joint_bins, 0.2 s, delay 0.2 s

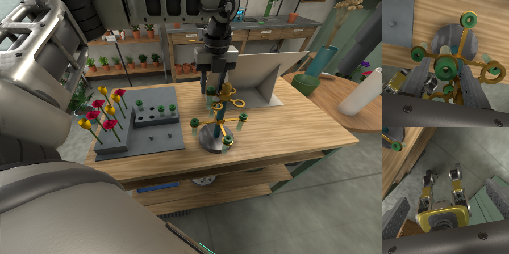R joints 144 30 -104 101 -42 97 -112, 327 -96 422, 0 0 -100, 0 -100 0, 110. L joints 109 38 -103 91 -75 89 88, 482 178 234, 0 0 -100, 60 -80 0, 43. Torso joints 473. Base. Head 30 48. Camera 108 39 484, 58 33 -74, 50 -87 0

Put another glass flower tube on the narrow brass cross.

128 127 128 128 128 128 128 255 138 138 129 133 127 137 136 100 128 128 128 128 128 128
